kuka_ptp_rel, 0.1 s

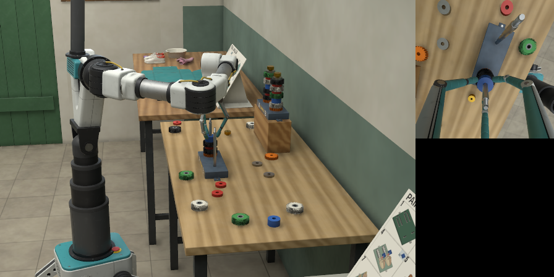R joints 90 56 -82 110 -90 95 82, 466 -204 118, 0 0 -100, -88 47 0, 40, tips 0 -25 199, 23 14 199, -23 14 199. Torso joints 302. Base. Camera -484 -2219 917, 40 85 -34, 91 -42 0

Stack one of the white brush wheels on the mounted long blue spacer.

PTP_REL {A1 1.84, A2 -0.33, A3 0.51, A4 -0.52, A5 1.61, A6 1.61, A7 0.05}
GRIP(63.2)
SET_thumb({thumb_x 0.0, thumb_y -6.3, thumb_z 0.0})
SET_index({index_x 5.5, index_y 3.4, index_z -0.2})
SET_middle({middle_x -4.5, middle_y 2.3, middle_z -0.2})
